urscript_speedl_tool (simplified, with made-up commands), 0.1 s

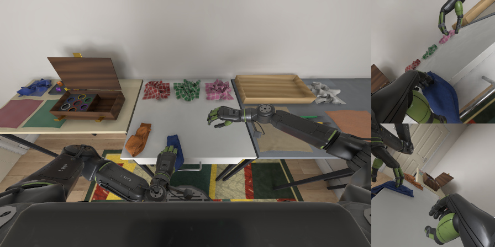R 138 511 351, -48 87 12, -85 -49 21, 24, tips 15 27 124, 21 66 125, 4 67 125, -13 67 122, -27 68 110. L -59 583 193, 4 93 37, -12 37 -92, 79, tips 15 0 124, 21 -94 125, 4 -94 126, -12 -94 121, -27 -92 108. Base. Head 0 55. Camera 1362, 0 82 57, 100 0 0

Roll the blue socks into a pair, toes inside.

right: speedl(in_tool([0.000, 0.000, 0.000, 0.00, 0.00, 0.00]), a=5)
right: rq_move(191)
right: set_thumb([0.000, 0.000, 0.000])
right: set_index([0.000, 0.000, 0.000])
right: set_middle([0.000, 0.000, 0.000])
right: set_ring([0.000, 0.000, 0.000])
right: set_little([0.000, 0.000, 0.000])
left: speedl(in_tool([0.001, -0.003, -0.021, -0.50, 0.02, -0.01]), a=5)
left: rq_move(47)
left: set_thumb([0.000, 0.000, 0.000])
left: set_index([0.000, 0.000, 0.000])
left: set_middle([0.000, 0.000, 0.000])
left: set_ring([0.000, 0.000, 0.000])
left: set_little([0.000, 0.000, 0.000])
set_base([0.000, 0.000, 0.00])
set_head([0.00, 0.00])
